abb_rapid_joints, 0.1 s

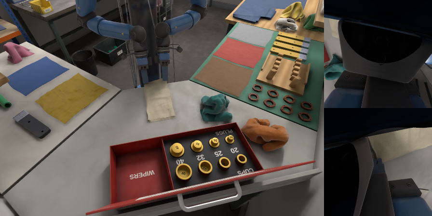R joints -41 -31 125 -16 -80 -38, 288 -115 22, 37 -3 -93, 91 -18 37, 2. L joints -59 -18 117 -19 -79 -42, 304 -15 28, 44 -11 -89, -87 17 -46, 50. Torso joints 687. Base. Camera 969 -246 625, -61 19 -77, 33 95 -2
T_ROB_R: MoveAbsJ [-41.1,-30.8,125.5,-15.9,-79.6,-37.6], vmax, fine, tool0;
T_ROB_R: g_MoveTo 1.8;
T_ROB_L: MoveAbsJ [-58.6,-18.5,117.2,-18.8,-79.2,-42.5], vmax, fine, tool0;
T_ROB_L: g_MoveTo 50.1;
Set_torso [686.9];
Set_base [0.0,0.0,0.0];

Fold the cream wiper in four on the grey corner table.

T_ROB_R: MoveAbsJ [-41.1,-30.9,125.6,-16.0,-79.6,-37.6], vmax, fine, tool0;
T_ROB_R: g_MoveTo 0.0;
T_ROB_L: MoveAbsJ [-59.3,-19.0,116.4,-19.0,-78.1,-41.4], vmax, fine, tool0;
